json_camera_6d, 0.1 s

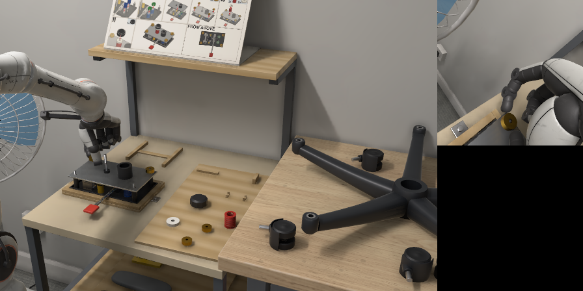R -366 45 1570, -1 88 47, -6 -47 88, 8, tips 9 45 154, 39 85 157, 9 63 106, -14 58 95, -30 56 85. Base. Camera 785, 1 -90 -44
{"arm": {"position": [-0.366, 0.045, 1.570], "rotation": [-0.998, 0.015, -0.058, -0.058, -0.467, 0.882], "gripper": 0.008, "thumb": [0.009, 0.045, 0.154], "index": [0.039, 0.085, 0.157], "middle": [0.009, 0.063, 0.106], "ring": [-0.014, 0.058, 0.095], "little": [-0.030, 0.056, 0.085]}, "base": [0.000, 0.000, 0.000]}

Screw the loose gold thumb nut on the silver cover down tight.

{"arm": {"position": [-0.366, 0.045, 1.570], "rotation": [-0.998, 0.015, -0.058, -0.058, -0.468, 0.882], "gripper": 0.016, "thumb": [0.022, 0.039, 0.154], "index": [0.028, 0.090, 0.157], "middle": [0.009, 0.063, 0.106], "ring": [-0.014, 0.058, 0.095], "little": [-0.029, 0.056, 0.085]}, "base": [0.000, 0.000, 0.000]}
